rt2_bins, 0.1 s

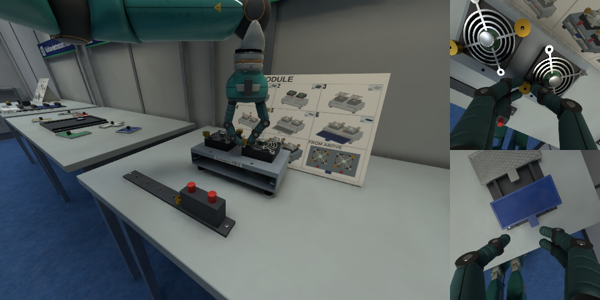R 367 -337 194, 25 -9 -96, -36 -93 -1, 47, tips 0 -33 145, 12 31 146, -12 31 146. L 506 192 119, 1 0 -100, 48 -88 1, 10, tips 0 17 145, 12 -11 146, -12 -11 146. Base. Head 32 25. Camera 186 49 249, 77 48 -42, 53 -85 0

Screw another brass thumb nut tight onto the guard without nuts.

0 128 128 128 128 128 128 158 128 128 128 128 128 128 128 128 128 128 128 128 129 128 86 255 128 128 128 128 128 128 128 128 128 128 128 128 128 128
